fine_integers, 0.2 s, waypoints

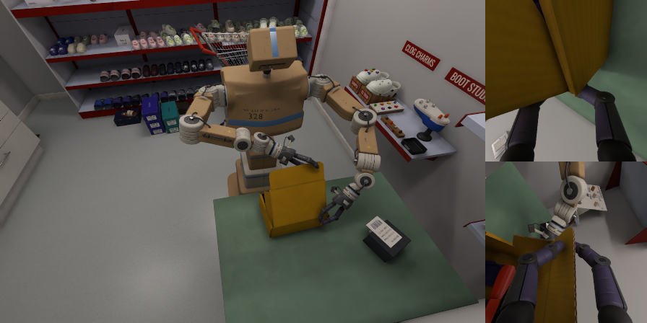R 476 103 286, 45 86 -26, 44 4 90, 4, tips 0 -10 146, 0 10 147. L 615 140 82, 31 -66 -68, 14 74 -66, 6, tips 0 12 146, 0 -11 146. Base. Camera 975 -237 961, -64 7 -76, 14 99 -2
47575,10300,28631,10203,22183,18785,416,0,-1044,14610,0,1031,14703,61462,13985,8235,247,25969,-10177,561,0,1156,14608,0,-1066,14648,0,0,0

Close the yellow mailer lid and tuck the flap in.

47870,10202,28282,8648,21282,19107,0,0,-944,14610,0,731,14703,61441,13956,8211,265,25995,-10178,594,0,1198,14636,0,-1063,14653,2,-2,0
